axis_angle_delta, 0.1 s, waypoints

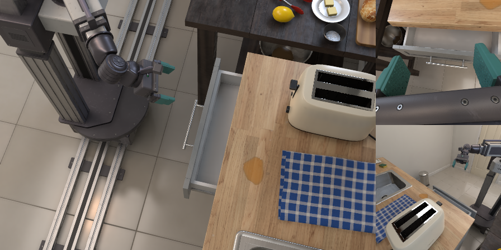R 451 -286 372, 79 20 -58, 24 -97 0, 94. Camera 683 -901 1648, -11 36 -93, 97 23 -2

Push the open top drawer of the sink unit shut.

position: 0.0 0.0 -2.7; rotation: -0.91 -0.32 0.27 0.3
